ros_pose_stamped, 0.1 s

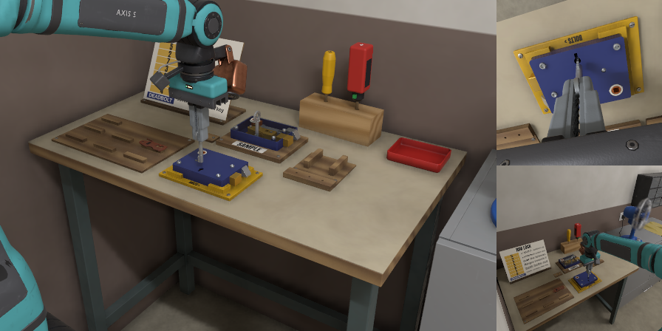R 483 -91 104, 1 0 -100, 19 98 0, 4. Camera -407 -599 582, 80 36 -47, 41 -91 0
pose: {position: {x: 0.4829, y: -0.0910, z: 0.1040}, orientation: {x: 0.097, y: 0.995, z: -0.001, w: 0.004}}
gripper: {position: 0.0038}

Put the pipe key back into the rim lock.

pose: {position: {x: 0.4801, y: -0.0923, z: 0.0945}, orientation: {x: 0.082, y: 0.997, z: -0.004, w: 0.002}}
gripper: {position: 0.0000}
